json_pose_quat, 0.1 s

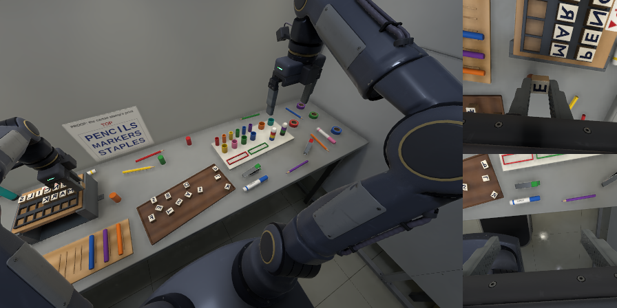R 336 -365 377, 0 0 -100, 0 -100 0, 110. L 539 283 147, -1 -1 -100, 100 8 -1, 23. Base. Camera 41 -36 648, 58 -30 -76, -46 -89 0
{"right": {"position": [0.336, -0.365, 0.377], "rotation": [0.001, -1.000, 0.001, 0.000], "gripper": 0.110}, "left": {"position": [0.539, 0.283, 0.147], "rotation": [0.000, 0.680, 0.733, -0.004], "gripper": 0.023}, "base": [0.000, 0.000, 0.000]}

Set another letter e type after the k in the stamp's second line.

{"right": {"position": [0.336, -0.364, 0.377]}, "left": {"position": [0.548, 0.346, 0.148], "rotation": [-0.001, 0.693, 0.721, 0.000], "gripper": 0.000}}
